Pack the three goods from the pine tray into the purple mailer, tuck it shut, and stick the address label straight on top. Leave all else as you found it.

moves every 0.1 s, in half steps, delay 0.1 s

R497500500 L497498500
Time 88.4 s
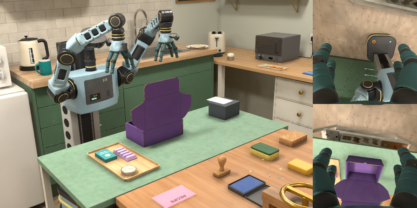C519 R454595667500600500569500572112t519434631i519566631m481566631r481434631e389578681 L511598740500600500431500428112t519566631i519434631m481434631r481566631e482577803

R497496500 L497496500
R497488500e503490500 L498488501e500490497
R498476501e502478499 L498476501e502476499
R497462503e499460498 L498462501e502460499
R497448503e503450500 L496448501e502450499
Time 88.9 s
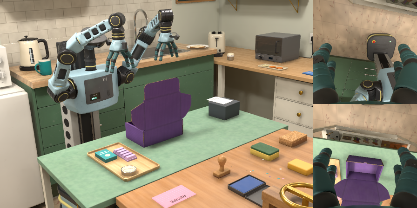C519 R454594667500600500569500572112t519434631i519566631m481566631r481434631e389577681 L511597740500600500431500428112t519566631i519434631m481434631r481566631e482575803

R496434501e508446504 L496436501e501444494
R497430500e512442511 L496430501e499440493
R497434500e508442506 L498432501e499440493
R498436501e506440511 L498434501e499442493
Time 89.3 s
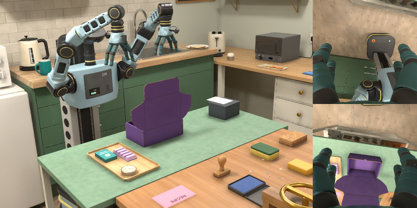C519 R454585667500600500569500572112t519434631i519566631m481566631r481434631e390568682 L510588740500600500431500428112t519566631i519434631m481434631r481566631e482567802

R498440501e503444500 L498440501e502442496
R497440500e502442499 L497442500e502442499
R497442500e502442496 L497442500e502440499
R497440500e502442499 L497440500e500440497
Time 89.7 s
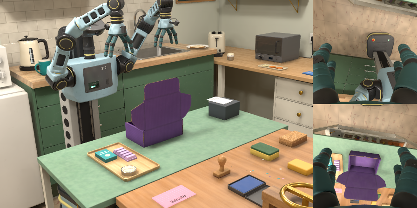C519 R454575667500600500569500572112t519434631i519566631m481566631r481434631e390559683 L511578740500600500431500428112t519566631i519434631m481434631r481566631e482558802

R496440501e502442499 L497438500e500440497
R497440503e503442500 L497438503e500442497
R497440503e503442500 L497440503e500442497
R498440501e504442505 L496438501e500442497
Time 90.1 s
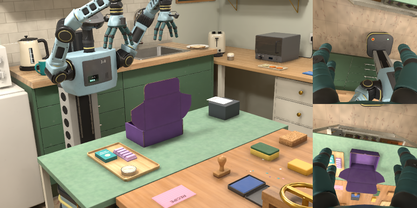C519 R454566667500600500569500572112t519434631i519566631m481566631r481434631e390550683 L511569740500600500431500428112t519566631i519434631m481434631r481566631e481548802

R497442500e502444499 L497442500e500442497
R497442500e502444499 L497442500e500442497
R496442501e502444496 L497442500e502442499
R496440501e503442500 L497440500e502442499
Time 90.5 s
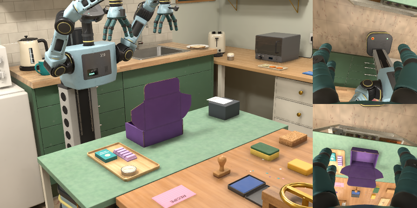C519 R454556667500600500569500572112t519434631i519566631m481566631r481434631e390540683 L511560740500600500431500428112t519566631i519434631m481434631r481566631e481539802

R496442501e501444494 L497442503e502442499
R497450500e497446490 L497450503e503444503
R497464500e494454487 L497462503e504454505
R497478500e495470491 L497476500e503470503
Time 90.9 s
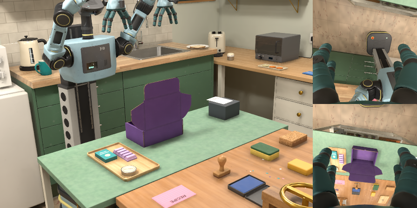C519 R454547667500600500569500572112t519434631i519566631m481566631r481434631e390531682 L511551740500600500431500428112t519566631i519434631m481434631r481566631e481530802

hold
hold
hold
hold
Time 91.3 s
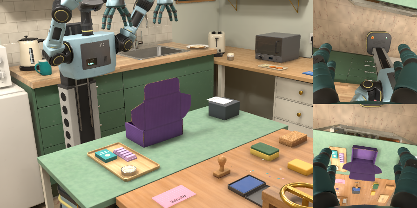C519 R454545667500600500569500572112t519434631i519566631m481566631r481434631e389527681 L511548740500600500431500428112t519566631i519434631m481434631r481566631e482526803

R497498503 B504497501
B513490503
B524481505
B534473507
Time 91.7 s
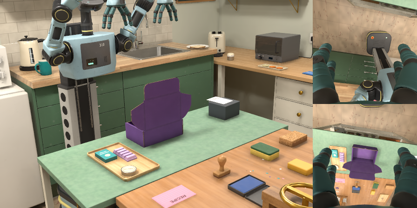C519 R455544666500600499569500573112t519434631i519566631m481566631r481434631e389527679 L511548739500600499431499428112t519566631i519434631m481434631r481566631e482526801

B542467509
B548462510
B551460511
B552459511
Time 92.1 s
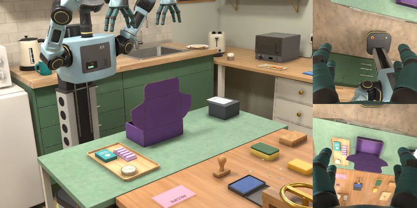C519 R461545643500600500567500574112t519434631i519566631m481566631r481434631e394527658 L515548717500600500433500426112t519566631i519434631m481434631r481566631e484526782

L496498505 B550461511
B546464510
B539470509
B530477507
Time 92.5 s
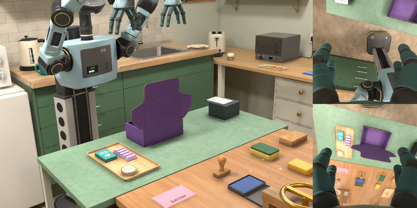C519 R468545620500600500565500576112t519434631i519566631m481566631r481434631e401527633 L520548696500600500435500424112t519566631i519434631m481434631r481566631e487526760

B520485504
hold
hold
hold
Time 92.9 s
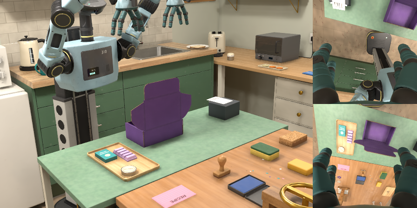C519 R471545612500600500564500577112t519434631i519566631m481566631r481434631e404527622 L522548688500600501436500423112t519566631i519434631m481434631r481566631e489526750

hold
hold
hold
hold
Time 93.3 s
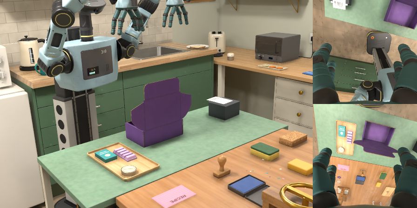C519 R471545613500600500564500577112t519434631i519566631m481566631r481434631e405527622 L522548690500600500436500423112t519566631i519434631m481434631r481566631e489526750

hold
hold
hold
hold
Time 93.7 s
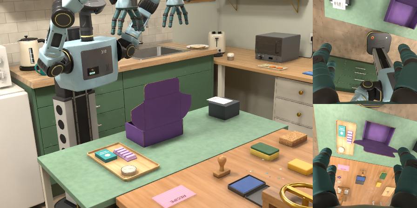C519 R471545613500600500564500577112t519434631i519566631m481566631r481434631e405527622 L522548690500600500436500423112t519566631i519434631m481434631r481566631e489526750

hold
L499500498
L506508498500500497500
L520520493499502491500
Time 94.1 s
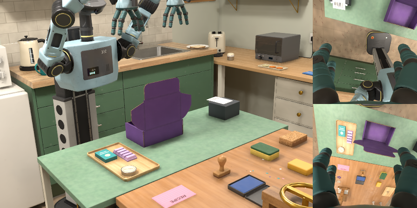C519 R471545613500600500564500577112t519434631i519566631m481566631r481434631e405527622 L522548689500600500436500423112t519566631i519434631m481434631r481566631e489526750

L541540485497502485500e524516503
L563558477496504478500e535524504
L584578469495508469500e545534507
L601592462492514461500e553542512
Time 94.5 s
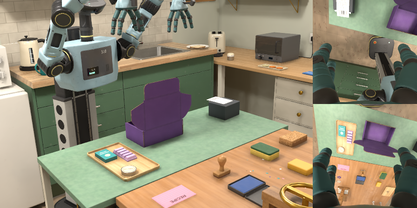C519 R471545613500600500564500577112t519434631i519566631m481566631r481434631e405527622 L529554687507600499435504424112t519566631i519434631m481434631r481566631e492528750

L611604452488522452500e558552515
L616608442484532443500e562562522
L614608428478542435500e563574526
L603600414473554428500e563584533
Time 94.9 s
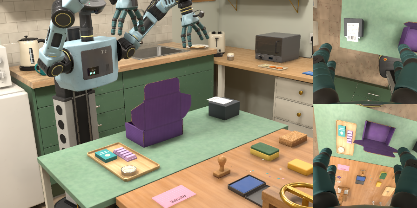C519 R471545613500600500564500577112t519434631i519566631m481566631r481434631e405527622 L548571679531595492429517432112t519566631i519434631m481434631r481566631e500535752

L579586397465566424500e560594539
L545564384459580419500e553600546
L504532372458598410500e543602550
L471492363463616394500
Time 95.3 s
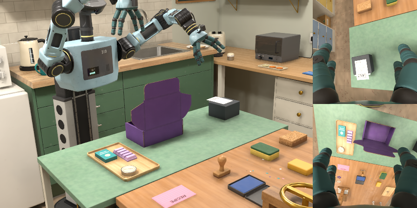C519 R471545613500600500564500577112t519434631i519566631m481566631r481434631e405527622 L561584662557573461420538454112t519566631i519434631m481434631r481566631e509548757

L452452357480632372500
L441428360500638345500
L428426369517638321500
L408440386523634306500
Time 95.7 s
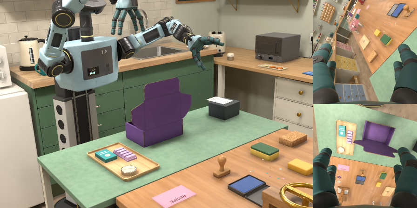C519 R471545613500600500564500577112t519434631i519566631m481566631r481434631e405527622 L556577639548529417447585499112t519566631i519434631m481434631r481566631e514559760

L386460409521632303500
L369484437521630310500e507484441
L366514468522630322500e507490438
L380550497527628335500e506492437
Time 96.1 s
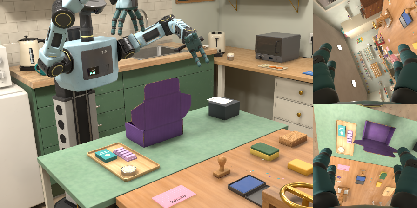C519 R471545613500600500564500577112t519434631i519566631m481566631r481434631e405527622 L538569624500513401553584511112t519566631i519434631m481434631r481566631e515556753

L411580527534622352500e503494436
L446600551541614368500e502494437
L481604573548604385500e500494441
L507598586552594401500e498494445
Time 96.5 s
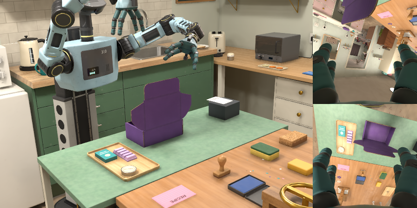C519 R471545613500600500564500577112t519434631i519566631m481566631r481434631e405527622 L523582628462546420592522469112t519566631i519434631m481434631r481566631e515555744

L528584591554580417500e497496448
L540566590554568432500e496498454
L542546583549556445500e497498458
L540532572544544459500e496498464
